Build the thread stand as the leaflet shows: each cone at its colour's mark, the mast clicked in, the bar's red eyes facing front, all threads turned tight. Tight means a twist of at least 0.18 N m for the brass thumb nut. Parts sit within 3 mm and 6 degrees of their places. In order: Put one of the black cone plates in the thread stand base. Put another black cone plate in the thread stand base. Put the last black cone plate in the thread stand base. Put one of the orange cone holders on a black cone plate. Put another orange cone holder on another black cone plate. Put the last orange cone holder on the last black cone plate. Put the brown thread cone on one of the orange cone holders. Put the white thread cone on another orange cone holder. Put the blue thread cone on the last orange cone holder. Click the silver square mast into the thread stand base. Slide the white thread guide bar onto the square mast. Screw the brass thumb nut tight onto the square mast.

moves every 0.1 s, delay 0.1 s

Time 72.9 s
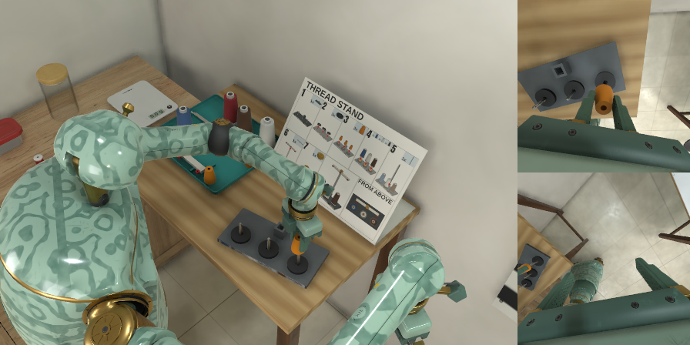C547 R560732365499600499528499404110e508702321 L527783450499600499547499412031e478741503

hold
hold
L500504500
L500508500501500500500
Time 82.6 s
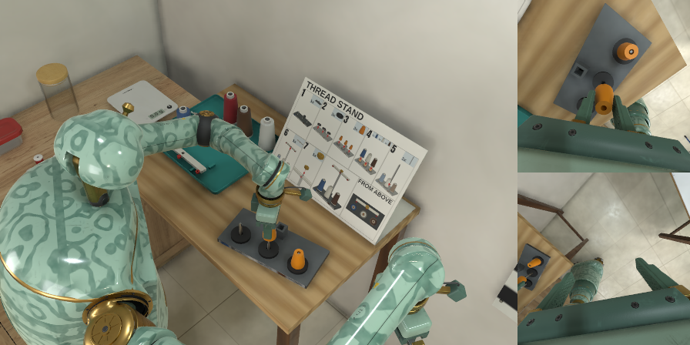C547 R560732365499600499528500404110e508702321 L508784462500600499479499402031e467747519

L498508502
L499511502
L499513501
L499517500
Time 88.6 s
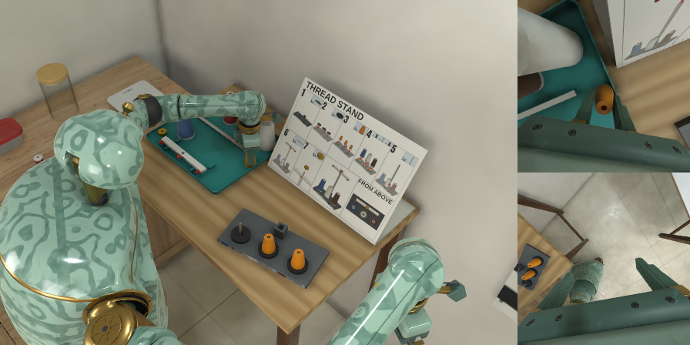C547 R560732365499600499528500404110e508702321 L496803545501600499513499401031e423753544

hold
L500492498500499500500
L499484494500498500500
L498482480500493500500
L497484466499488500500
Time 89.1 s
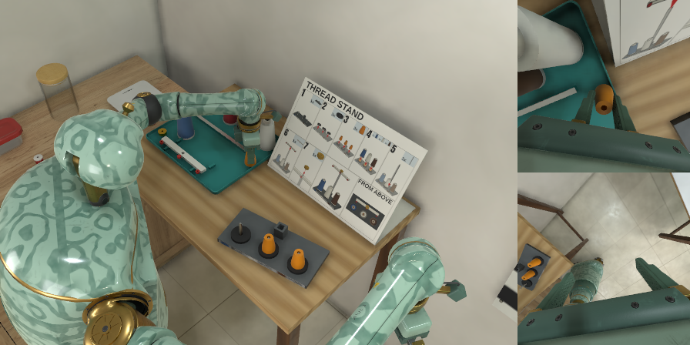C547 R560732365499600499528499404110e508702321 L496799543501600500516499401031e423751545

L496486458499485501500
L496487454499484501500
L496488452499483501500
L496488452499483500500
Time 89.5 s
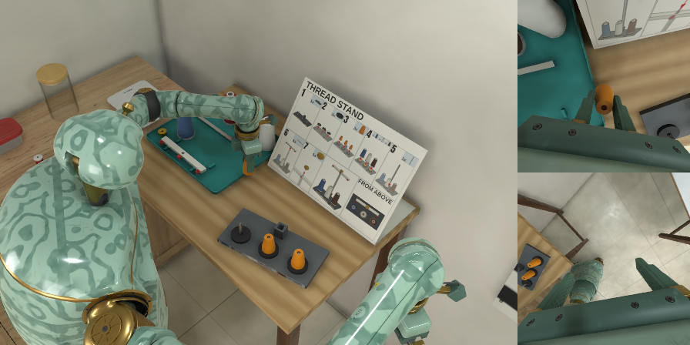C547 R560732365499600499528499404110e508702321 L494793524501600499538499407031e426748546

L495488452499483500500
L495488451499483501500
L496488451499483501500
L496488451499483501500
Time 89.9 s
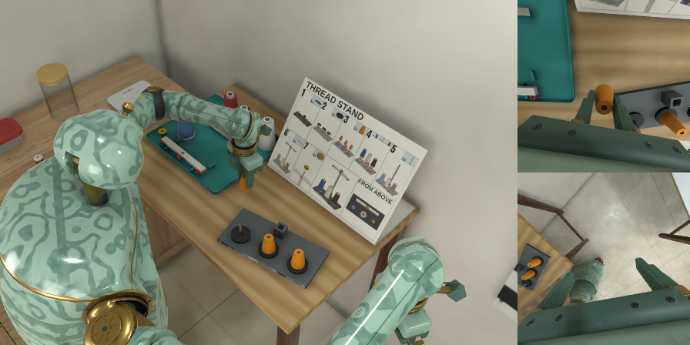C547 R560732365499600499528499404110e508702321 L492788504500600499560499420031e434745544

L495488452499483501500
L495488453500484500500
L496489458500486500500
L497492465499488501500
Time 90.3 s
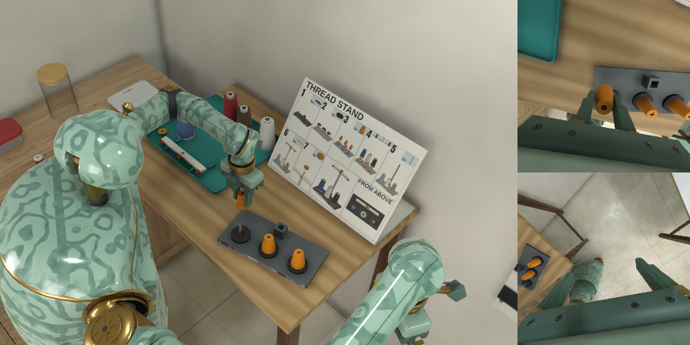C547 R560732365499600499528499404110e508702321 L490784486500600499577499436031e444742540

L498499477499491501500
L499504488
L499504495
hold
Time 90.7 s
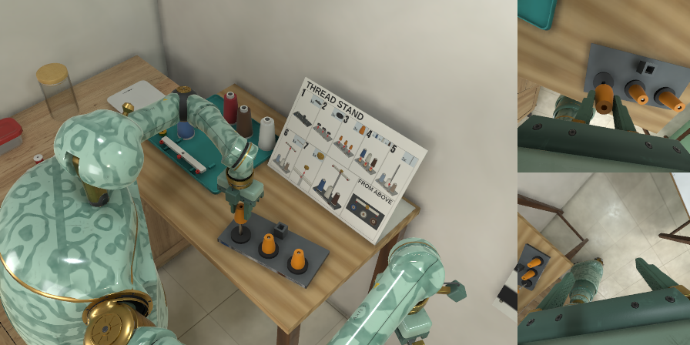C547 R560732365499600499528499404110e508702321 L490783475499600498584500446031e452740536

L499500500500499500500
hold
hold
L499503500
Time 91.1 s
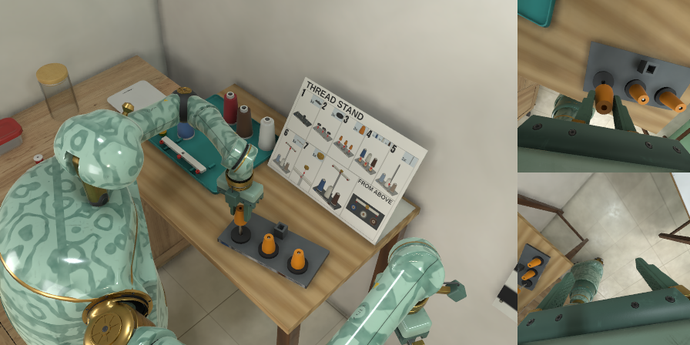C547 R560732365499600499528500404110e508702321 L489784475499600498585500447031e452741536

L499508500500500499500
L499512500e496513499
L499513500e496514498
L499517500
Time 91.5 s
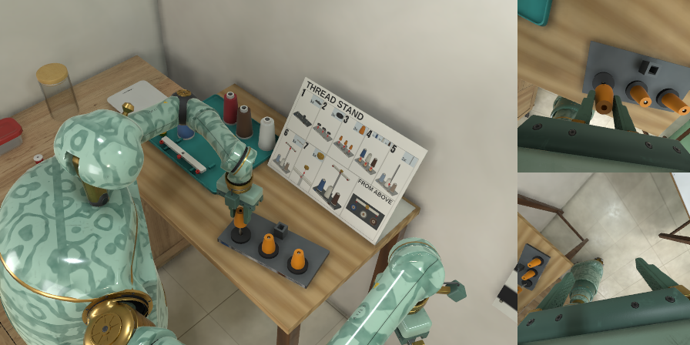C547 R560732365499600499528500404110e508702321 L489787475500600498585499447031e451744536

L499520500
L499519501
L500515501
L500511501
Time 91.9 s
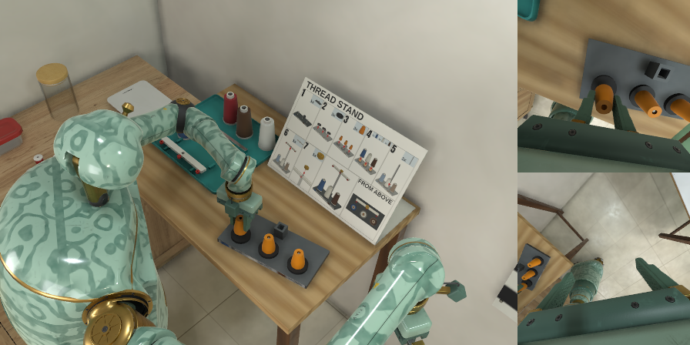C547 R560732364499600499528500404110e508702321 L489796474500600498585499447031e448751535

L500507501
hold
hold
L500500501
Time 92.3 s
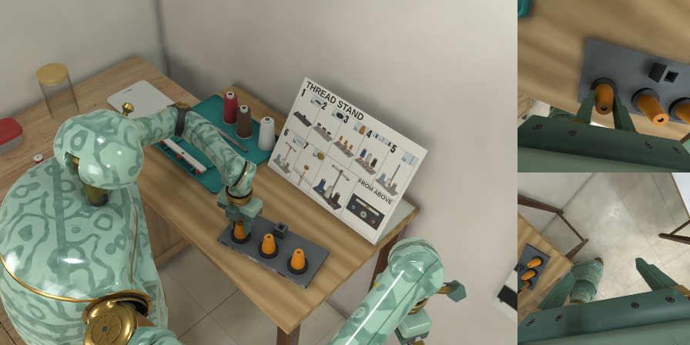C547 R560732364500600499528500404110e508702321 L489799474500600498585499447031e447752534

hold
L500500501501501500515
hold
hold
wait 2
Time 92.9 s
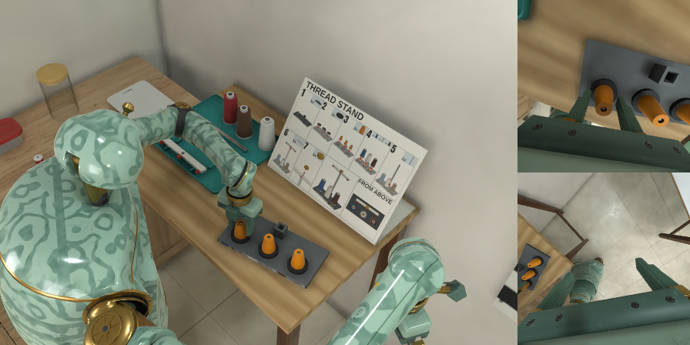C547 R560732365499600499528500404110e508702321 L489799475500600499584499446046e448752534

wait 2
L499490500
L499480501
L500469507
L500464516
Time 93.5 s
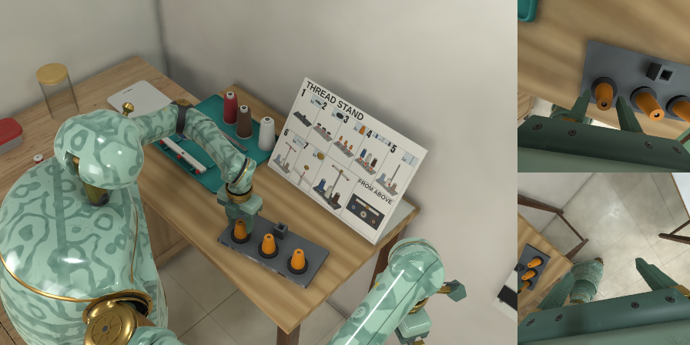C547 R560732365499600499528500404110e508702321 L489793475500600499584499446046e449746536

L500471531
L501482544e471491520
L501490551
L500494553500499500500
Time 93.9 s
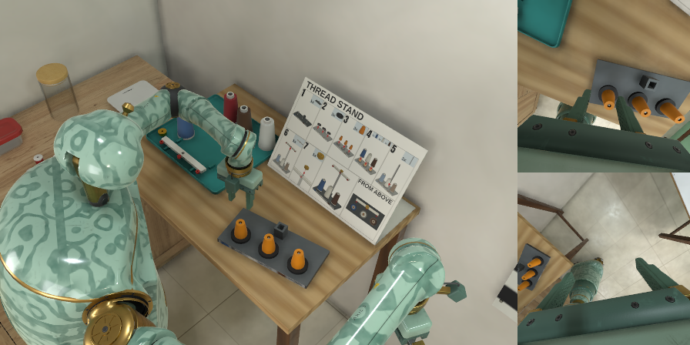C547 R560732365499600499528500404110e508702321 L490782490500600498584499446046e438740544

L500495552
L501494553
L501494552
L500495552501500500516
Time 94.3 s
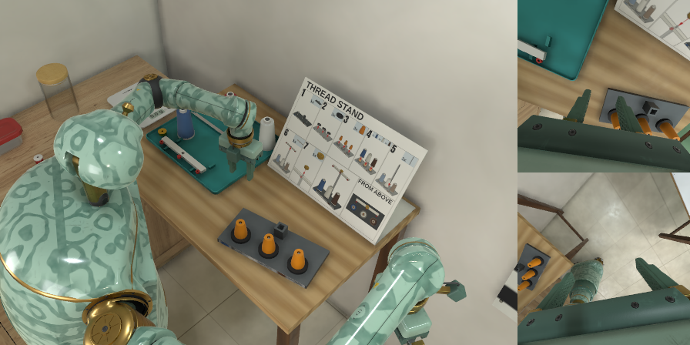C547 R560732365499600499528500404110e508702321 L490780514500600498585499447046e426737549

L500495552
L500494552
L501494552
L501495552
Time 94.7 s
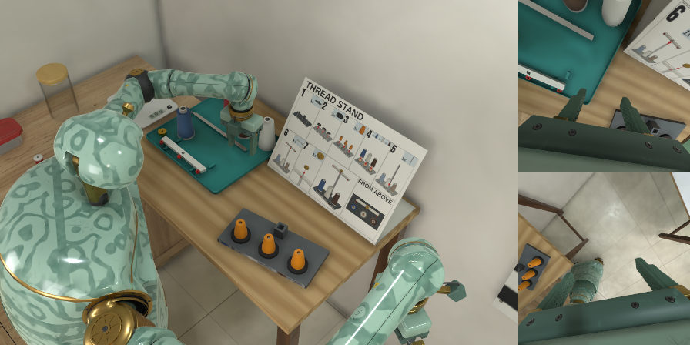C547 R560732365500600499528500404110e508702321 L490778534500600498585499447062e420735550

L501495552
L501494553
L500494552
L501494550
